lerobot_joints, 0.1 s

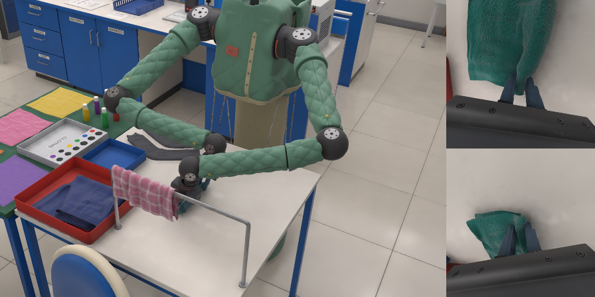R joints 65 18 -91 107 58 -100 89, 612 83 21, 10 -20 -97, 1 98 -20, 18. L joints 72 37 -92 97 81 -69 60, 765 85 21, -3 -21 -98, 0 98 -21, 19. Torso joints 731. Base. Camera 1940 863 1242, -74 -38 -56, -48 87 4
{"right_j1.pos": 65.2, "right_j2.pos": 18.1, "right_j3.pos": -91.5, "right_j4.pos": 107.3, "right_j5.pos": 58.2, "right_j6.pos": -100.1, "right_j7.pos": 89.4, "right_grip.pos": 16, "left_j1.pos": 71.8, "left_j2.pos": 37.3, "left_j3.pos": -92.2, "left_j4.pos": 97.2, "left_j5.pos": 80.9, "left_j6.pos": -68.8, "left_j7.pos": 59.6, "left_grip.pos": 18, "t1.pos": 731.0, "forward.pos": 0.0, "left.pos": 0.0, "turn_left.pos": 0.0}

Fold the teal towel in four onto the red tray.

{"right_j1.pos": 65.1, "right_j2.pos": 18.3, "right_j3.pos": -91.6, "right_j4.pos": 107.3, "right_j5.pos": 58.1, "right_j6.pos": -100.1, "right_j7.pos": 89.2, "right_grip.pos": 11, "left_j1.pos": 71.7, "left_j2.pos": 36.9, "left_j3.pos": -92.3, "left_j4.pos": 96.9, "left_j5.pos": 80.9, "left_j6.pos": -69.1, "left_j7.pos": 59.8, "left_grip.pos": 12, "t1.pos": 730.3, "forward.pos": 0.0, "left.pos": 0.0, "turn_left.pos": 0.0}
